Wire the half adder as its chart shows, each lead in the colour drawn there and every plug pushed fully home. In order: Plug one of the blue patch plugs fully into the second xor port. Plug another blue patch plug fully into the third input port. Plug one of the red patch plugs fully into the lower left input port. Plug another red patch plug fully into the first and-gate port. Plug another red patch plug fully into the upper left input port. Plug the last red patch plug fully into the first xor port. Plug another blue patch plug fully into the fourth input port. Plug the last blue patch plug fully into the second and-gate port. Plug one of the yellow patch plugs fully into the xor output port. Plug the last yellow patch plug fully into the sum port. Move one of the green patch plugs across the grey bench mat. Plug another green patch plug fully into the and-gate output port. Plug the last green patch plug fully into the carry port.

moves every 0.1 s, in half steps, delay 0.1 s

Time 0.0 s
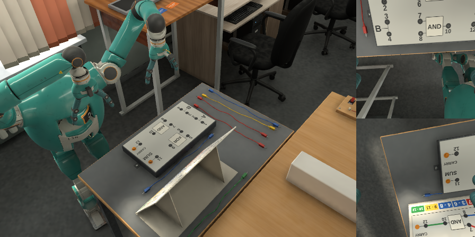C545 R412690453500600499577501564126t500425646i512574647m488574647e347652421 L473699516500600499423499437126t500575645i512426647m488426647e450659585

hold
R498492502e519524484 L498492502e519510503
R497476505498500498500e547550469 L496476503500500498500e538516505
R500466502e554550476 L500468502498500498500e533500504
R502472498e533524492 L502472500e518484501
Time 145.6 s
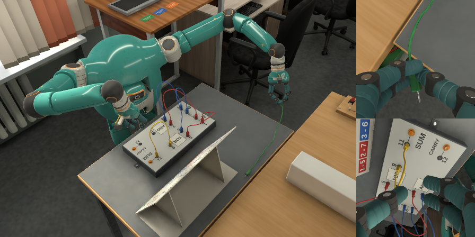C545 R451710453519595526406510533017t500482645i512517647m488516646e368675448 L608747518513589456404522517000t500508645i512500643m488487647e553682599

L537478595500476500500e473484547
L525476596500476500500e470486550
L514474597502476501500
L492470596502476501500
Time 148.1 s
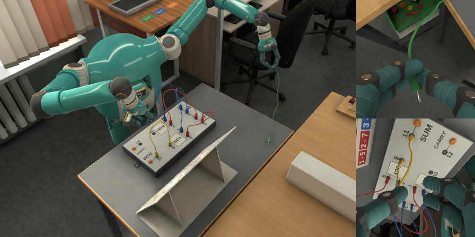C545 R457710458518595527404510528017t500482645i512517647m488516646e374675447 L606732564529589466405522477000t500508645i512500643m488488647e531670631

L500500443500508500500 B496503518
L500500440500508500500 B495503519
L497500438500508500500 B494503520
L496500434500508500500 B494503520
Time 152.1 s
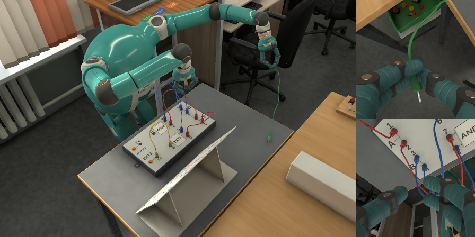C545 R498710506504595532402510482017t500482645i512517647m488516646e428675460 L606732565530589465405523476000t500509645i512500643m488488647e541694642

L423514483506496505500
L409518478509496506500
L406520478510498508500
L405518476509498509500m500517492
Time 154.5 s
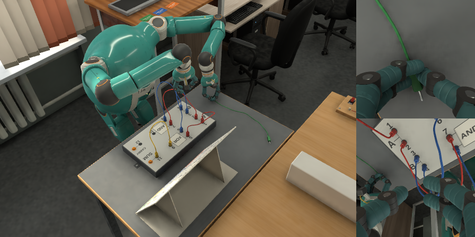C545 R498710506504595532402510482017t500482645i512517647m488516646e428675460 L531773555516598487405512472000t500509645i512501642m488489646e543707634

Lt500501500i500498500m500499500
Lt500502500i500497501m500498500
Lt500503500i500495501m500497500
Lt500505500i500494501m500496500
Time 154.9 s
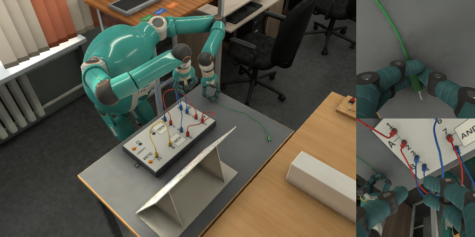C545 R498710506504595532402510482017t500482645i512517647m488516646e428675460 L531773555516598487405512472000t500511645i512500642m488486647e543707634

Lt500508500i500486503m500494500
Lt500508500m500496500
Lt500507501i500490503m500499500
Lt500505501i500493502m500502500
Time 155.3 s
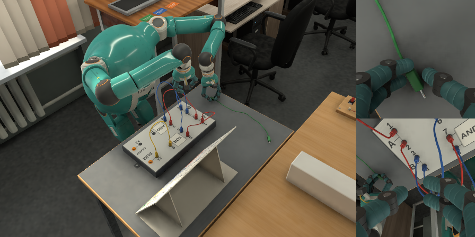C545 R498710506504595532402510482017t500482645i512517647m488516646e428675460 L532773555516598487405512472015t500517645i512488645m488481647e543707634

Li500494502
Li500495501
Li500495501
Li500499500
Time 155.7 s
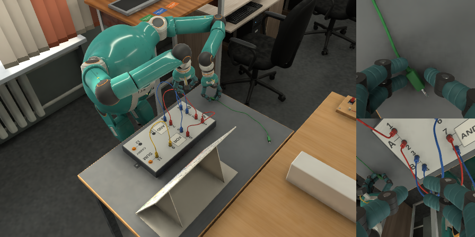C545 R498710506504595532402510482017t500482645i512517647m488516646e428675460 L532773555516598487405512472019t500519645i512483647m488483647e543707634

Lt500502501i500501500
hold
L500498500i500502500
L500476500
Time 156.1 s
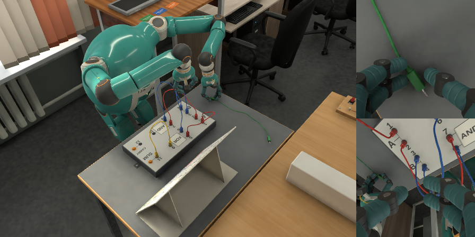C545 R498710506504595532402510482017t500482645i512517647m488516646e428675460 L532773555516598487405512472019t500519645i512482647m488483647e543707634

L500450500t500501501
L500438500t500498500e500460503
L498438501
L500448500
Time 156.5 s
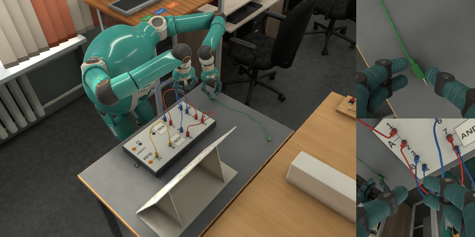C545 R498710506504595532402510482017t500482645i512517647m488516646e428675460 L532762555516598487405512472019t500519646i512484647m488483647e543702635

L500464500
L500482500
hold
hold
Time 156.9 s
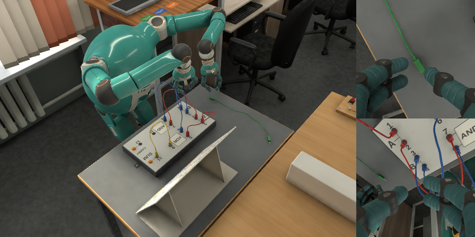C545 R498710506504595532402510482017t500482645i512517647m488516646e428675460 L531755555516598487405512472018t500518646i512484647m488483647e543697635

hold
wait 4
B504502499
B515508498
L503502498 B527516496
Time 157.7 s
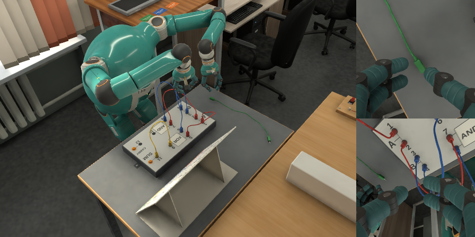C545 R498710506504595532402510482017t500482645i512517647m488516646e429675460 L532755555517598487405512472018t500518646i512484647m488483647e544697635

B536520494
B536520494
B527515496
B512507498
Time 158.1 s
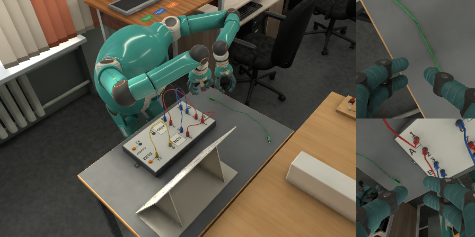C545 R516711502504595532402510484017t500482645i512517647m488516646e442675458 L550756551515598487404512474018t500518646i512484647m488483647e560697631

hold
hold
L498500501
hold
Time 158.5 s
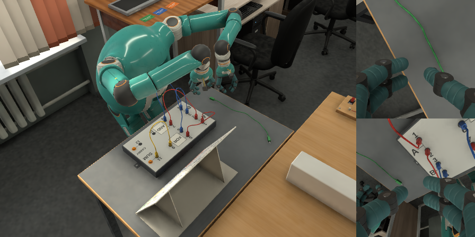C545 R515710502505595532402510484017t500482645i512517647m488516646e446675458 L550755550516598486404512474018t500518646i512484647m488483647e564697630

hold
hold
hold
R495500506496510501500 L501488474494508495500
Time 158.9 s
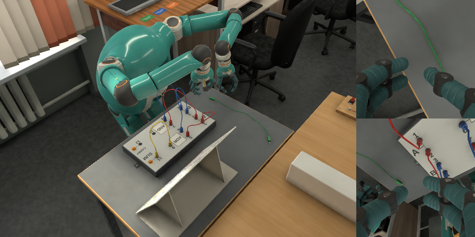C545 R516710502505595532402510484017t500482645i512517647m488516646e445675458 L551756550516598487404512474018t500518646i512484647m488483647e564697630

R491502511492520503500 L506478446487514489500
R488500514491528504500 L509472427483520487500
R485500516488534504500 L514472418478524486500
R483500517488536507500 L529480417475526486500
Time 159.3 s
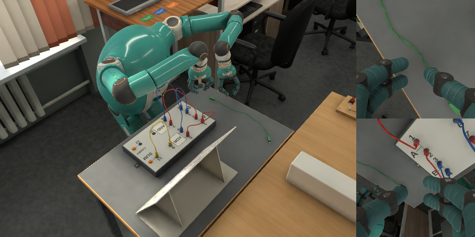C545 R514710505507597525400507500017t500482645i512517647m488516646e444673458 L552751538521594474403517484018t500518646i512484647m488483647e564697625

R484498519489536508500 L542492422475526486500
R485500521489536508500 L555500426473526487500
R485500521489536508500 L561504428473526490500
R484500519490536510500 L568510431473526490500e500528497
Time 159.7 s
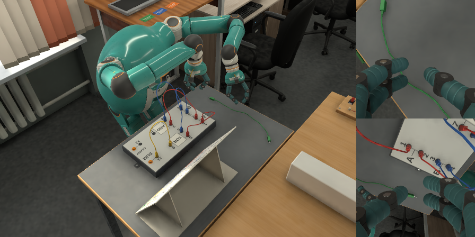C545 R510710509507599514404503528017t500482645i512517647m488516646e444668460 L562749520522585453403525499018t500518646i512484647m488483647e565701621

R486500518490534510500 L571516431471526491500e499532496
R486500518491534511500 L572524433470524492500e499540488
R487500519493534510500 L569532435471522494500
R487500517494532509500 L554546448476518495500
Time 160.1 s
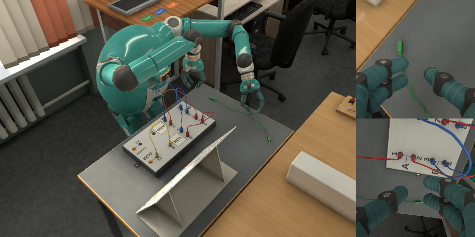C545 R507710512502600506415498552017t500482645i512517647m488516646e446663464 L577753504516572433406532512018t500518646i512484647m488483647e564708619

R489498513494526509500 L536554464479510495500
R491500511496520508500 L517552480485504496500
R494500509499514506500 L507540490492502499500
R498500504500506503500 L502522496496500501500
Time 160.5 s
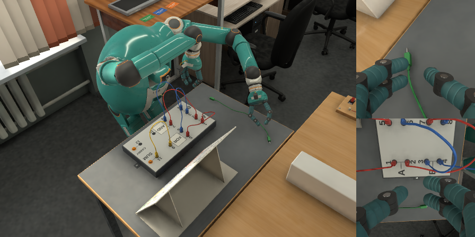C545 R504710515496600503426496567017t500482645i512517647m488516646e448660467 L584763497513563423408536514018t500518646i512484647m488483647e563719615

R500500500
hold
hold
L507504490500504500500
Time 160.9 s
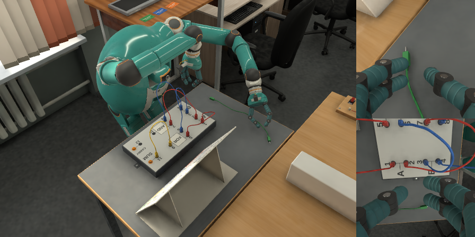C545 R504710516496600502427495568017t500482645i512517647m488516646e448660467 L584765496513562422408536513018t500518646i512484647m488483647e563721615

L514506478500508500500
L515508469500510500500
L518510464500512500500
L520514463500512500500
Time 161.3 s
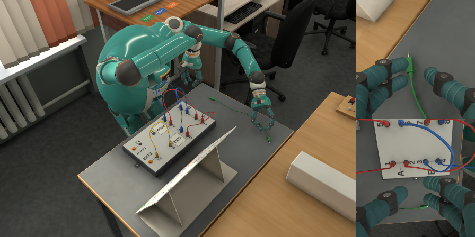C545 R504710516496600502427495568017t500482645i512517647m488516646e448660467 L587766491508562422409536519018t500518646i512484647m488483647e562722610

L518516467499512498500
L512520476499508498500
L508524487500504500500
L504522495500502500500
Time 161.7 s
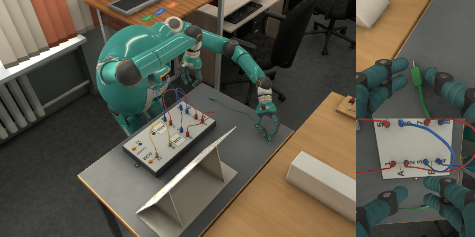C545 R504710516496600502427495568017t500482645i512517647m488516646e448660467 L590770485502562421410536526018t500518646i512484647m488483647e559726600

L502516499
L500508500
Lt500499500
hold
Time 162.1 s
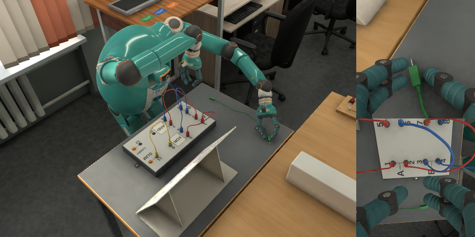C545 R504710516496600503427495568017t500482645i512517647m488516646e448660467 L590773484502561421410536526017t500518646i512484647m488483647e558728598

hold
R506506505498510504500 L502504503t500495500i500506500m500505500
R514510512496518508500e523490521
R522514516497524512500 L504504505t500494500i500506500m500505500
R524518520496528515500 L502504503t500495500i500506500m500505500
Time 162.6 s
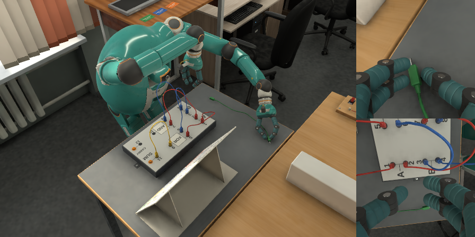C545 R505712517493600501432494573017t500482645i512517647m488516646e451659469 L590773485502561421410536526010t500514646i512487647m488486647e558728598

R524520520496530515500 L500504500t500499500i500506500m500503500
R524518520496530515500 L500504500i500506500m500501500
R524520520499530516500 Lt500489495i500507496m500510496
R524520520501530514500 Lt500478489i500514492m500518492
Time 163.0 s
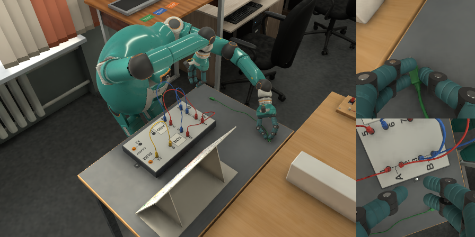C545 R510715521481598502451489586017t500482645i512517647m488516646e460660476 L590773485502561421410536526004t500512646i512494647m488488648e558728599

R526520518501530514500 Lt500471482i500519488m500525487
R526520518502530516500 L500500500t500474484i500515491
R526520518502528516500 L502496499m500527486
R524518520503530515500 L502488499m500528485
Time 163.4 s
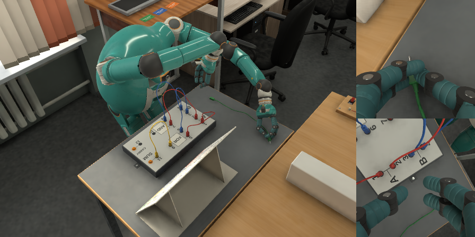C545 R516720526471595508474484595017t500482645i512517647m488516646e469663482 L590774485502562421411536526000t500506644i512502642m488487647e558728599

R524520520503530515500 L498466501t500481490i500508496m500524488
R523520518505530514500 L499446508502498499500t500487494i500504498m500520491
R523520518506530515500 L505436531512494499500t500491496i500501500m500516493
R525522517508530514500 L510434552521488502500
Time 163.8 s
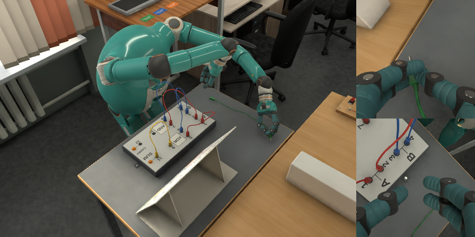C545 R521724530463591519499479598017t500482645i512517647m488516646e475668486 L590767486503562422410536526000t500507644i512502643m488487647e559724601

R526524518508528514500 L514444564527484503500t500489495m500517493
R523526518508528514500 L516454565530484503500t500486493i500505497m500519491
R523528518509530513500 L514460564530484503500
R525530517511530512500 L514462564530484503500
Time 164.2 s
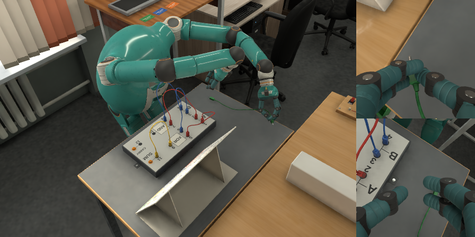C545 R526729535458585533523475594017t500482645i512517647m488516646e480675489 L593755499509575435407531522000t500508644i512501643m488487647e563710608

R525534517511530512500 L514464564531484505500t500483491i500507496m500522489
R524536520511530512500 L514464564529484506500t500480489i500509495m500524488
R524542520514528512500 L512462563528484507500t500478487i500511494m500526487
R525552521515526511500 L509462560529484509500t500476485i500512493m500528485
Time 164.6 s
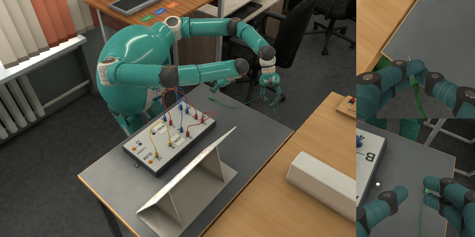C545 R532736539460577550546471583017t500482645i512517647m488516646e483684489 L597747514514588455404524516000t500507644i512502642m488487647e564700611

R525568521515522511500 L505460558529484509500
R523582518514516509500 L498458556529486509500m500529485
R518580514512508506500 L494460549526488508500t500477486
R513570511511502505500 L491464539521488509500
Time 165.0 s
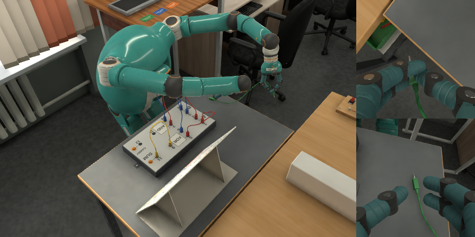C545 R537751544463567564562466571017t500482645i512517647m488516646e487698491 L598738528512596476401515509000t500506644i512503642m488487647e563691611

R509554509507500502500 L491472529516490508500t500479488i500510494m500527485
R506538505504500502500 L494480519511494505500t500485492i500505497m500523488
R504518502 L497488510t500490496i500501500m500519492
R501506502 L500498503503500500500t500492497i500500501m500517492
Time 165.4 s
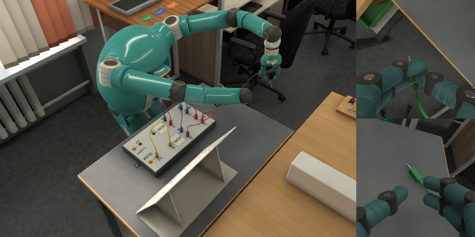C545 R539763546461562569564464568017t500482645i512517647m488516646e489709497 L596732535509599489400509503000t500507644i512503642m488487647e562687609

hold
Lt500490496i500501499
L500500500
L499500498500498500500
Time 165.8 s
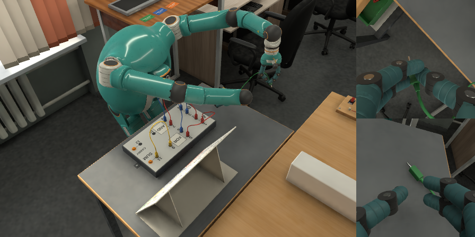C545 R539763546461562569564464568017t500482645i512517647m488516646e489710497 L596731535508599490400509503000t500508645i512501643m488488647e562686609

L503502490497488500500
L507506480495480496500
L509508471494472495500
L510508466492466496500e495496476
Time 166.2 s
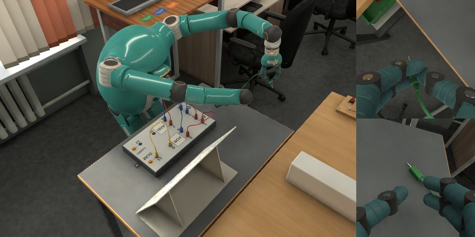C545 R539763546461562569564464568017t500482645i512517647m488516646e489710497 L597732533510599489401510495000t500508645i512501643m488488647e561687608

L510506463491462494500
L510506463492462493500
L510508463492464493500
L510508463491464491500
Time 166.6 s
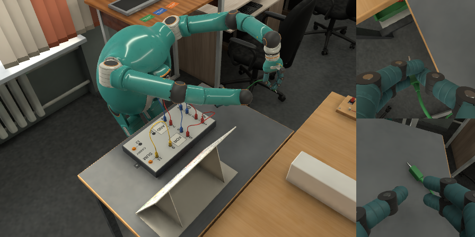C545 R539763546461562569564464568017t500482645i512517647m488516646e489710497 L599733525518598487406513467000t500508645i512501643m488488647e560686602

L510508463493464490500
L510508463496464491500
L510508463496462491500
L508506464496464491500
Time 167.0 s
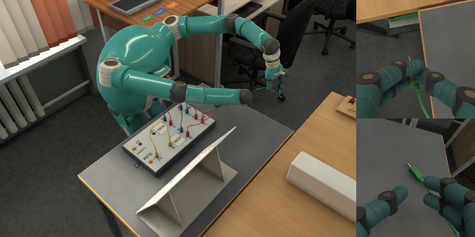C545 R539763546461562569564464568017t500482645i512517647m488516646e489710497 L602735517527596489420516442000t500508645i512501643m488488647e557687593

L509506469496468491500
L507506472497474492500
L505504479498480494500
L502504486499486496500
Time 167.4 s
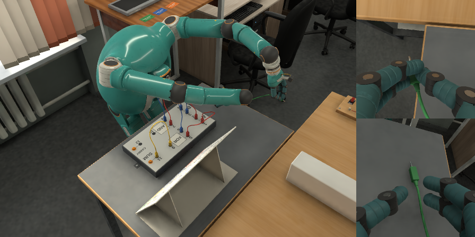C545 R539763546461562569564464568017t500482645i512517647m488516646e489710497 L604737510536593494438518424000t500508645i512501643m488488647e553688582

L502502493
L502500499499498498500
L500500500
hold
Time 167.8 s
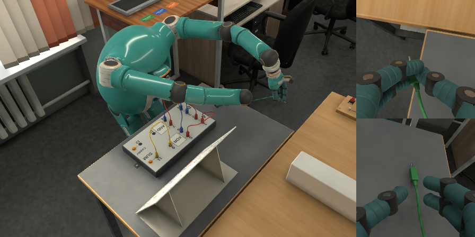C545 R539763546461562569564464568017t500482645i512517647m488516646e489710497 L604737508538592495444519420000t500508645i512501643m488488647e551689579

hold
hold
hold
hold
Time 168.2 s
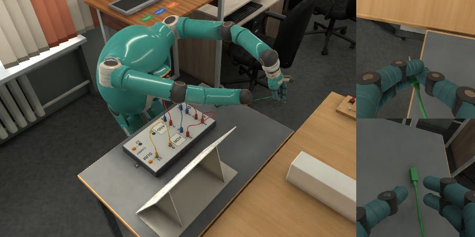C545 R539763546461562569564464568017t500482645i512517647m488516646e489710497 L604737508538592495444519420000t500508645i512501643m488488647e551689579

R491504511500498500500
R483508525500494500500
R479512533500492500500
R478516538500492500500
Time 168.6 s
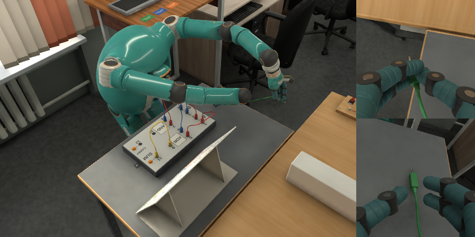C545 R537765549459562567562464570017t500482645i512517647m488516646e489710496 L604737508538592495444519420000t500508645i512501643m488488647e551689579

R481522531500492500500
R487526519
R494524509
R498518504
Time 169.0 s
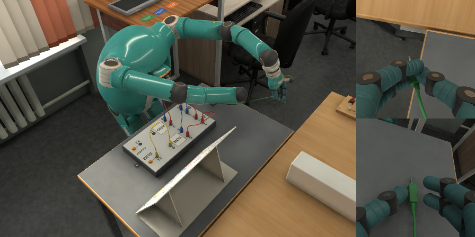C545 R533769555457562566558464573017t500482645i512517647m488516646e489711497 L604737508538592495444519420000t500508645i512501643m488488647e551689579

R500510500
hold
hold
hold
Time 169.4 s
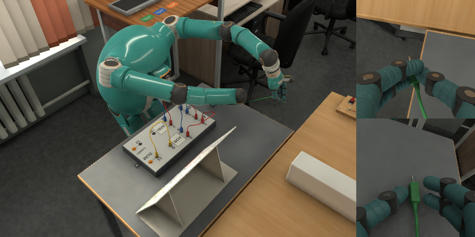C545 R533771555457562566559464573017t500483645i512517647m488516646e490713498 L604737508538592495444519420000t500508645i512501643m488488647e551689579

R502502499t500504500i500494500m500495500
hold
R500504500t500504500m500495500
R500504500t500504500i500494499m500495500
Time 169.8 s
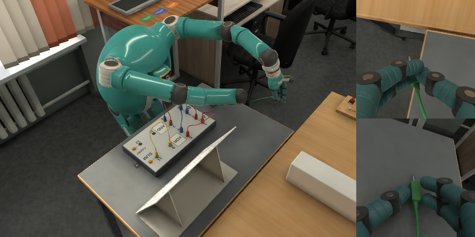C545 R533772555457562566559464573010t500486645i512512647m488513647e490713498 L604737508538592495444519420000t500508645i512501643m488488647e551689579

R500504500t500502501i500494500m500495500
Rt500499501m500500499
Rt500501500i500498500m500498499
Rt500511495i500493496m500490496
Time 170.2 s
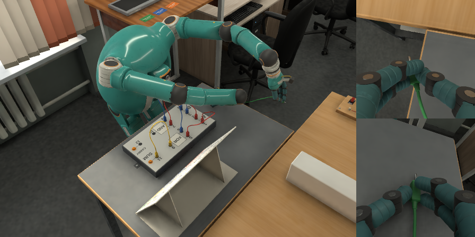C545 R533772555457562566559464573005t500487646i512507647m488512647e490713498 L604737508538592495444519420000t500508645i512501643m488488647e551689579

Rt500521489i500486492m500481492
Rt500528483i500480489m500475488
R501496502t500523487i500487493m500477489
R501488502t500524485i500489493m500474487
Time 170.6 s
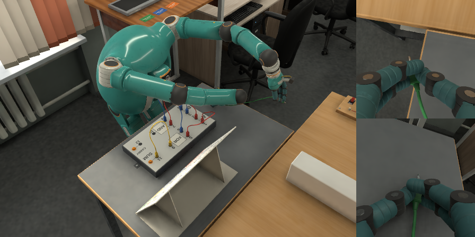C545 R533772555457562566559464573000t500492644i512497642m488511647e490713498 L604737508538592495444519420000t500508645i512501643m488488647e551689579

R497464500495498496500t500521488i500492495m500475488
R491438494489494491500t500516492i500495498m500479491
R481416484485488489500t500510495i500500501m500484493e488408474
R471406474483482487500t500509497i500501501m500485494
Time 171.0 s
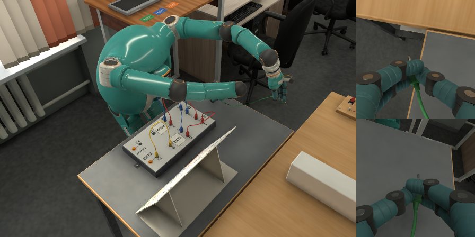C545 R532762554458567560554466577000t500492644i512498642m488512647e489706495 L605737508538592495444519420000t500508645i512501643m488488647e551689579

R466402468482478486500t500509496
R464404467484476485500t500511495i500498498m500484493 L497500502501498502500
R462404465485474483500t500515493i500496497m500482492 L475488510501490504500
R460406462485474483500t500517491i500494496m500479491 L449474522501482509500
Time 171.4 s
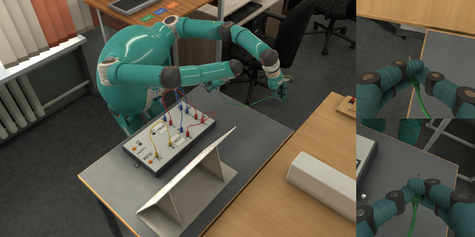C545 R524741547458579544537471588000t500491645i512499643m488511647e483684489 L604737509537593496445519419000t500508645i512501643m488488647e551689579

R453412460484474482500t500520489i500492496m500477489 L430460533501476512500
R445420456486472481500t500514492i500496498m500481491 L417456538501470514500t500489495i500503499m500518492
R441432449487472479500t500513493 L412454542502468516500t500486493i500505497m500521490
R434442444487472479500t500516491i500495497m500479490 L410454543500468517500t500483491i500507496m500523488
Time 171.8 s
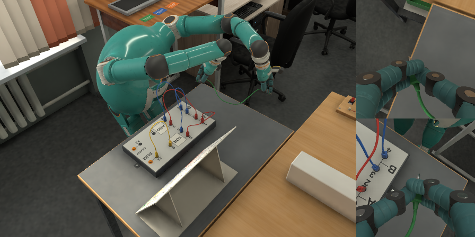C545 R514722537464590526514478596000t500492644i512498642m488512647e472666484 L587728516529596503460515409000t500508645i512501643m488488647e553683586

R430452442490472480500t500519490i500493496m500477489 L409454539500468517500t500480489i500509495m500525487
R426460440492472479500t500516491i500495497m500479490 L407456536499466518500t500478487i500510494m500527485e496456528
R421468436492474479500t500519490i500493497m500477489 L403462526496466518500t500476485i500511493m500529484e490446527
R419474433492474479500t500521488i500491495m500475487 L400464519496466518500t500476486e489454523
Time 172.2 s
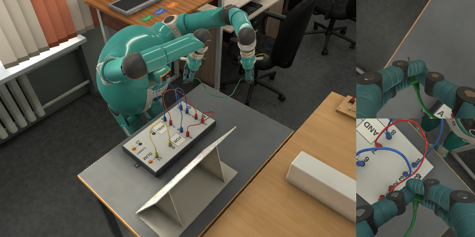C545 R498712523476596512490485598000t500492644i512497642m488511647e454657473 L567718525516598507482509402000t500507645i512503642m488488647e554675594

R418484431494474478500t500524486i500489494m500472486 L398472510496464518500e493472510
R416488432496474478500 L398476503495464516500e494480505
R416492432496474478500m500472485 L395480495492466516500
R416498432497474480500m500471485 L393484489492466516500
